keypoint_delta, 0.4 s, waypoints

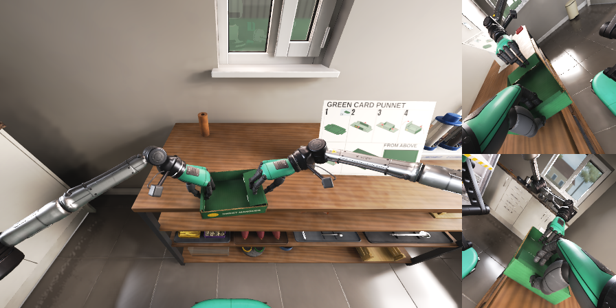R 103 451 315, -34 94 -5, -93 -35 -12, 27, tips 15 26 125, 23 68 126, 6 69 125, -10 40 66, -22 39 60. L -101 478 312, 2 100 1, -99 2 -11, 3, tips 15 -38 123, 24 -56 124, 4 -56 124, -10 -43 56, -22 -42 51. Base. Head 0 35. Camera 508, 0 67 74, 100 0 0

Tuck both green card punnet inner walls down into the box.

R460507495560499506584529508t501504499m501499500r500499500l500500499 L501501500507499500498499499t503473487i497513494m500513492r500501499l500500500 B500500500
